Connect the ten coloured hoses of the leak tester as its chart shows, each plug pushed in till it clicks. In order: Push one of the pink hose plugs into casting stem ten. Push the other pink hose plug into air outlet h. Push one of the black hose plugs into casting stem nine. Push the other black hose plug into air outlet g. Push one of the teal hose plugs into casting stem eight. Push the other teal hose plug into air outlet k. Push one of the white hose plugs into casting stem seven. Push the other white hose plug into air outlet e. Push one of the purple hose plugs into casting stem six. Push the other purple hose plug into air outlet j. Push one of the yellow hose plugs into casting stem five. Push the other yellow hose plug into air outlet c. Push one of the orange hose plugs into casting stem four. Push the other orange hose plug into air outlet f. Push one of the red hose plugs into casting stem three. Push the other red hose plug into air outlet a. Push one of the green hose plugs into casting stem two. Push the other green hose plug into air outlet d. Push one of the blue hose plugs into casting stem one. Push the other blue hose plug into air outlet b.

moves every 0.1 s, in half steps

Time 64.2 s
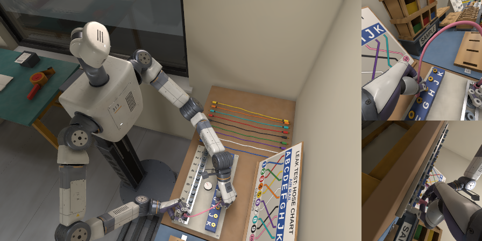C554 R486792320573526436566499575000t516538603i518559609m506546562r490543556l478542551e387724292 L523779331468593481449500586000t514459626i517450625m506456572r490459564l478461558e497738438

Rt503522486i506474479 Lt502480494i503516494m500500497r500500497
Lm500500497r500500497l501499497
Lm500500497r500500497
Lt503479493m500500497l500500498
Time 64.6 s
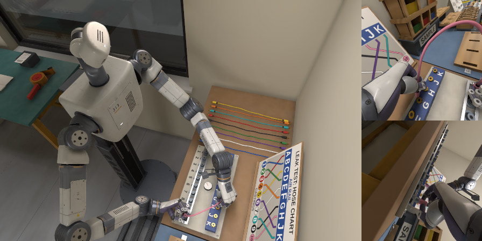C554 R486792320573526436566498575000t516538603i518559609m506546562r490543556l478542551e387724292 L523779331468593481449500586000t514459626i517450625m506456569r490459561l479460555e497738438

Lt502484495i502512495m500500499
Lt502497498i500500499m500500502r500500502l500500502
Lt502511499i499488500m500500506r500502503l500501503
Lt501515499i498485500m500500506r500502503l500502503
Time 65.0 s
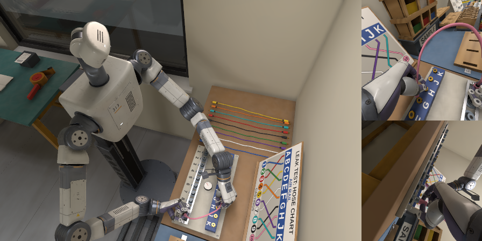C554 R486792320573526436566498575000t516538603i518559609m506546562r490543556l478542551e387724292 L523779331468593481449500586000t515462625i516444625m506456572r491461563l479461557e497738438

Li499487500r500500502l500501503
Lr500500502
Li500498500
Lr500500502l500499501
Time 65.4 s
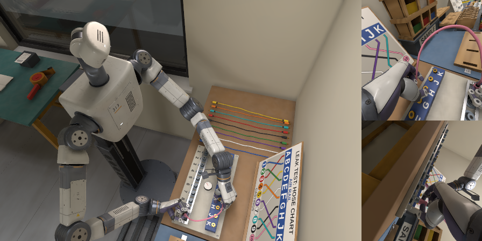C554 R486792320573526436566498575000t516538603i518559609m506546562r490543556l478542551e387724292 L523779331468593481449500586013t515473625i515433625m506456574r491461565l478461559e497738438

Lr500499501
hold
L510492506
L528482517
L553468531499504502500
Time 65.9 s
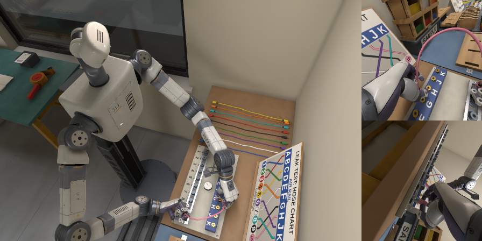C554 R486792320573526436566498575000t516538603i518559609m506546562r490543556l478542551e387724292 L526777333468593481449500586013t515473625i515433625m506456574r491460566l478461560e498737439

L572458542500508503500
L577460560502510501500
L570466578500510500500
L556480597
